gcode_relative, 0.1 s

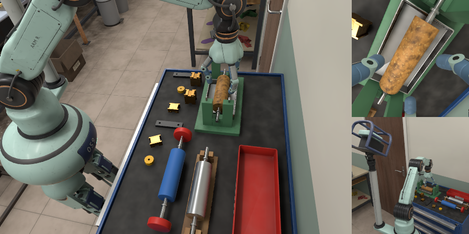R 598 83 1066, 0 0 -100, 98 -17 0, 76, tips 0 -46 147, 40 23 147, -40 23 147. Base. Camera 542 -523 1572, -13 67 -74, 99 6 -12

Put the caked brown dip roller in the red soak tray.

G91 G1 X0.2 Y-0.3 Z-17.7 A0.0 B0.0 C0.0 S76.6
